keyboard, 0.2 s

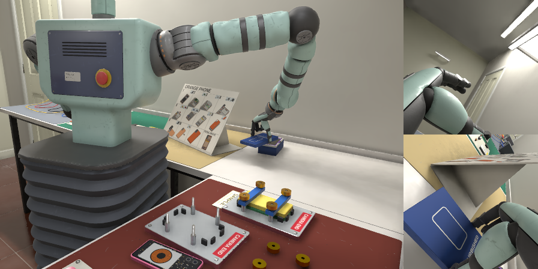R 235 301 1070, 13 98 13, -67 -1 74, 49, tips 13 -2 105, 12 81 106, 5 38 53. L -451 -98 1412, 8 -11 99, 90 44 -3, 81, tips 13 10 103, 18 -89 104, 3 -89 105. Base. Camera 386, 1 27 96, 100 -2 0

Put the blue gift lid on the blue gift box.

R> d29 r4 w34 k1 q7 x15
